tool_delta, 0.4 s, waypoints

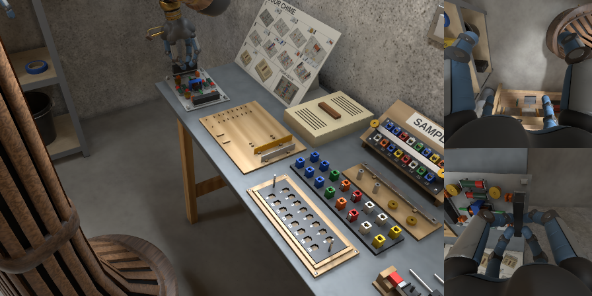R -144 727 1327, 17 98 -6, 31 0 95, 26, tips 0 -23 178, 24 1 178, 1 23 178, -23 -1 178. L -840 512 1306, 0 100 0, 98 0 -21, 195, tips 0 110 179, 110 0 179, 0 -110 179, -110 0 179. Base. Camera 788, 0 66 75, 100 0 0

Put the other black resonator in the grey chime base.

R498501509498501501485t501509496i487491493m492488494r510508495 L499501499500500500500 B500500500
